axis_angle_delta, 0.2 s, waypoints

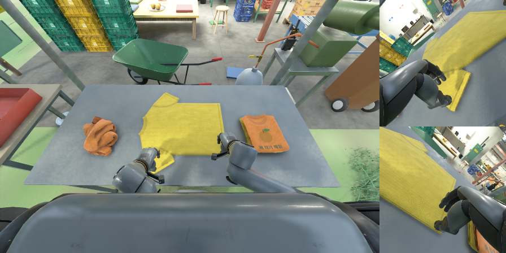R 366 -159 60, 1 -1 -100, 100 -1 1, 35, tips 17 21 124, 26 73 124, 6 72 124, -15 73 121. L 291 161 57, 0 0 -100, -100 1 0, 40, tips 17 -18 124, 26 -75 125, 6 -75 125, -15 -75 121. Base. Head 0 58. Camera 119 0 649, 53 0 -85, 0 -100 0

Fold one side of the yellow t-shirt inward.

right position: 0.4 -0.3 -0.9; gripper: 3.5; thumb: 0.0 0.0 0.0; index: 0.0 0.0 0.0; middle: 0.0 0.1 0.0; ring: 0.0 0.0 0.0
left position: 0.3 -0.7 -0.8; gripper: 4.0; thumb: 0.0 -0.1 0.0; index: 0.0 0.0 0.0; middle: 0.0 0.0 0.0; ring: 0.0 0.0 0.0
base: 0.0 0.0 0.0
head: -0.2 0.0
